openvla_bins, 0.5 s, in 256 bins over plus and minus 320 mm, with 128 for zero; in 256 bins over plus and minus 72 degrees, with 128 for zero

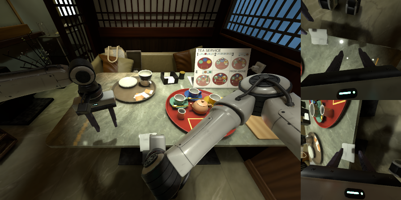R 21 203 468, 0 21 98, 0 98 -21, 62. L -192 114 479, 0 75 66, -94 23 -26, 63. Base. Camera 513, 0 -75 -66

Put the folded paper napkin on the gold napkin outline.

122 130 128 132 128 127 124 127 128 128 128 128 127 125 128 128 128
